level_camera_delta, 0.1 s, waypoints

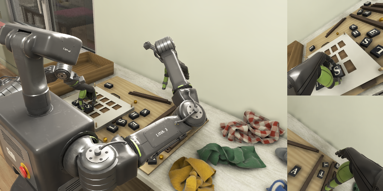R 153 506 949, 0 100 0, 66 0 75, 96, tips 15 -12 123, 21 106 124, 4 106 125, -13 107 122, -28 104 102. L -235 669 973, 3 98 -19, -65 -12 -75, 24, tips 15 -20 124, 16 -73 125, 7 -45 63, -10 -42 56, -22 -42 51. Base. Camera 724, 3 52 85, 100 -5 0

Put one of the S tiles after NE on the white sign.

R500500500500500500500 L501509500501499500485t501485497i502515497m500500500r500500500l500501500 B500500500
